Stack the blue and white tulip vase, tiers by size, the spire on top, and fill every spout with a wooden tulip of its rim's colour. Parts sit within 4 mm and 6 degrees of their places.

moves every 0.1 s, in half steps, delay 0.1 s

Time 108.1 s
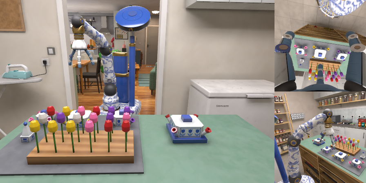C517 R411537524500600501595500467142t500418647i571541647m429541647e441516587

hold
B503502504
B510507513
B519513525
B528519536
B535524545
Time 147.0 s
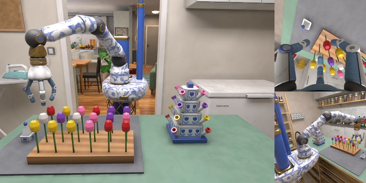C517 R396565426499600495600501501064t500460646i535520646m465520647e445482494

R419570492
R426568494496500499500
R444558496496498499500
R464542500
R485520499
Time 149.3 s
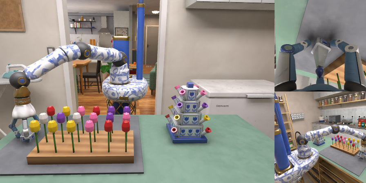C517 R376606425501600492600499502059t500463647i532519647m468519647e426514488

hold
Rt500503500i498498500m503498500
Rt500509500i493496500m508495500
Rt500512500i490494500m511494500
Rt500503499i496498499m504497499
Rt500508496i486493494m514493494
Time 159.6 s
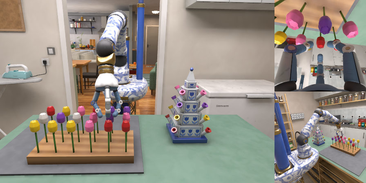C517 R472566397507591459594481473043t500470647i526515646m474515647e475474497

hold
hold
R502518493
R503534484501502497500
R503542478
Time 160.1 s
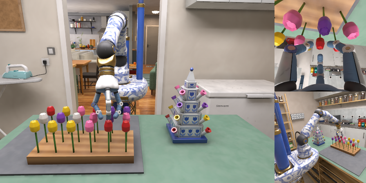C517 R473568397507591459594480472043t500470647i526515646m474515647e475474496

R502538480
R503522490
hold
hold
R500500500t500503500i498499500m502499500
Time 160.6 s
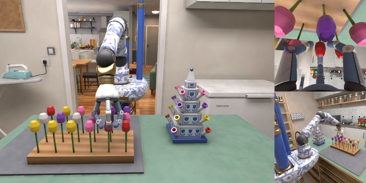C517 R474575393507591459594480472043t500470647i526515646m474515647e475480491

Rt500505500i496498500m504498500
Rt500505500m504498500
Rt500505500i496498500m504498500
Rt500505500i496498500m504498500
Rt500505500i496497500m504498500
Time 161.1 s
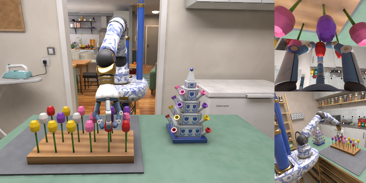C517 R474575393507591459594480472032t500477647i522513646m479512647e475480491

Rt500505500i496497500m504497500
Rt500502499i498498499m503498499
Rt500505498i494496497m507496497
Rt500508496i490494495m511494494
R500496500i489494495
R500478500t500508496m510494495
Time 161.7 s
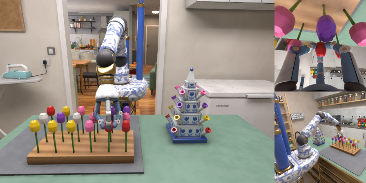C517 R474575393507591459594480472027t500480647i520511646m481511646e475480491

R500458500
R501434502
R502418499
R506424492499500496500
R510440480499500490500
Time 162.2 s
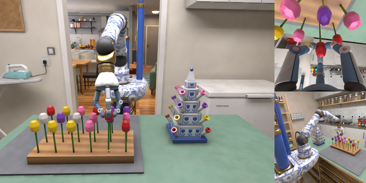C517 R474561393507591459594480472027t500480646i519511646m481511646e475475495

R522450467498500484500
R535454460498498477500
R545464465501498474500
R551476476505498473500
R559490492510496473500
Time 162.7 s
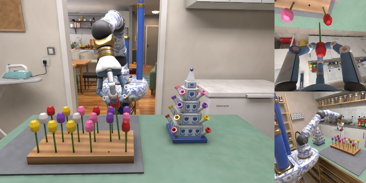C517 R482548385522589459589465472027t500480646i519511646m481511646e472480491

R568502506514496474500
R576516522521494476500
R583526537527490480500e518534479
R584534545530488483500e524540479
R583540549533488486500
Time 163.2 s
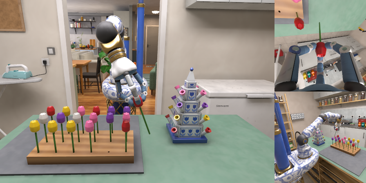C517 R502550389543587475581451469027t500480646i519511646m481511646e473488485

R579544549534488488500
R572546549531488491500
R554540538523490494500
R537530527514494497500
R517516513
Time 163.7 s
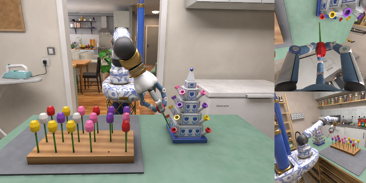C517 R522561402553585504580452463027t500480646i519511646m481511646e479501480

R504504505502498499500
hold
hold
R504510505501502497500
R507520513502502495500
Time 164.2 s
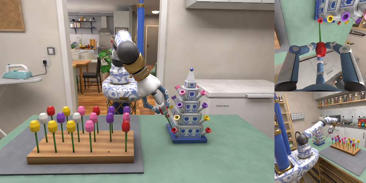C517 R524563404553584508580453463027t500480646i519511646m481511646e480503479

R510526516502502495500
R512528515
R514530514501500497500
R511530513503500497500
R508530510505500496500
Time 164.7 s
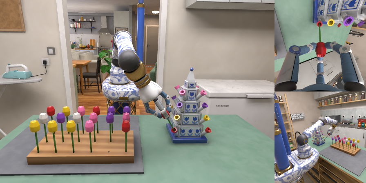C517 R527570407556582509578451461027t500480646i519511646m481511646e480500481

R505526507507500495500
hold
R500502500
Rt500507497m510496496
hold
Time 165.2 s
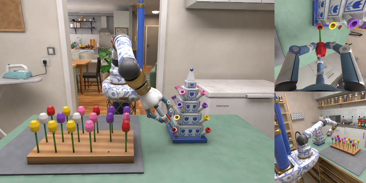C517 R528575409558580511577450459026t500480646i519511646m481511646e480503479

Rt500505498i492495496m508497497
R500502500t500502499i497498499m503498499
Rt500499500i500501500m499500500
Rt500499500i501501500m499500500
Rt500498500i502501500m498501500
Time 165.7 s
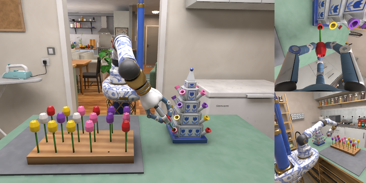C517 R528575409558580511577450459028t500479646i520512646m481511646e480503479

Rt500498500i502501500
R498498501t500494500i505503500m495503500
R489484500t500493500m495503500
R477468495
R464454494t500497500
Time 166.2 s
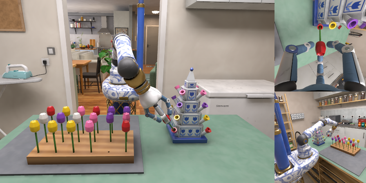C517 R527573409558580512577450459041t500472646i525515647m475514646e479502479

R455444492498500501500
R439446490495502504500
R424452489493504509500
R413460493488506515500
R406464497482508521500
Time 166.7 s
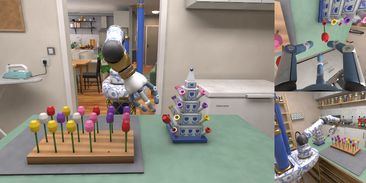C517 R511560406555583506578452460044t500470646i526515647m474515646e473496482

R400474499480510526500
R397484498480510526500e495440540
R397496492480510526500
R397504490480512526500
R398510487481512524500
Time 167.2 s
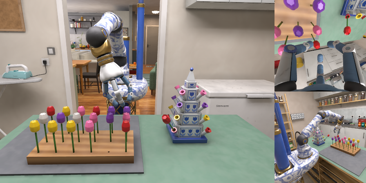C517 R482556404534593485584463460044t500470646i526515647m474515646e469479492

R400514486481510524500
R399518485483510523500
R401520484483510523500
R402524481482508521500
R411526481483508519500
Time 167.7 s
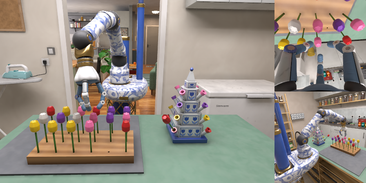C517 R454561400512594467587474458044t500470646i526515647m474515646e465475495

R432526481488508515500
R457522486493504511500
R480512492496502506500
hold
hold
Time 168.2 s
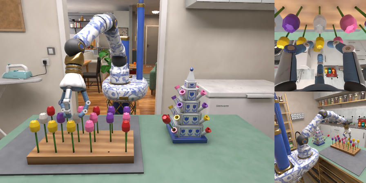C517 R440566396502591459587479456044t500470646i526515647m474515646e461477494

hold
R499518492
R498536484
R499542479
R500538481
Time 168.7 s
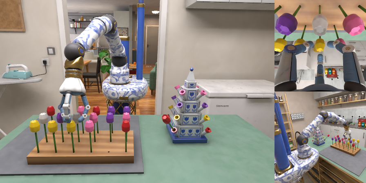C517 R440571394502591460587479456044t500470646i526515647m474515646e461480492

R500522489
hold
hold
Rt500502500i498498500m502499500
Rt500504500i496497500m504498500
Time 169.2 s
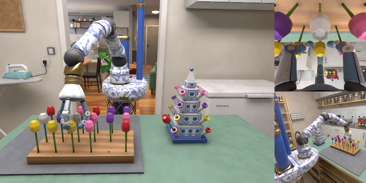C517 R440575392502591459587479456044t500470646i526515647m474515646e460484489

Rt500504500
Rt500504500i496498500m504498500
Rt500504500i496498500m504498500
Rt500504500i496498500m504498500
Rt500504500i496497500m504497500
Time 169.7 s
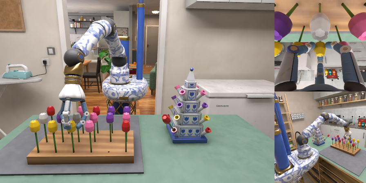C517 R440575392502591459587479456031t500476646i520512647m480512647e460484489

Rt500502500i498499500m504497500
Rt500502499i496498498m504498498
Rt500505498i492495496m508496496
R500498500t500508496i489493494m511494494
R500482500
R500460500i490495495e509488507
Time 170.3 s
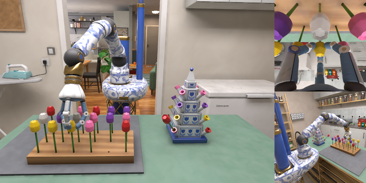C517 R440574392502591459587479456027t500478646i519510646m482510646e460484489

R500438500t500508497e510482511
R501424502e510476516
R504426505501498502500e510476518
R511430507502498506500e515476518
R521424512505498509500
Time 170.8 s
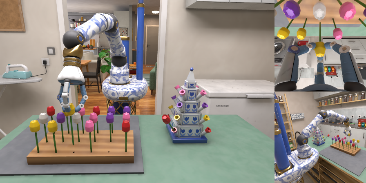C517 R441557392501591460588480457026t500478646i518510646m482510646e463478493

R536412517506496511500
R545414520507494508500
R553422519510492503500
R562436514514492497500
R570448513516492492500
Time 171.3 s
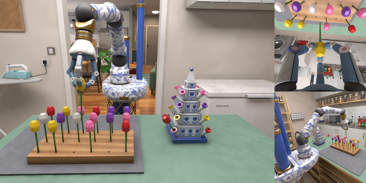C517 R452535397497594466591488460026t500478646i518511646m482510646e469472498

R582466511517490488500
R593480510517490483500
R599496510520492478500
R601510509519492474500
R601520509519494474500
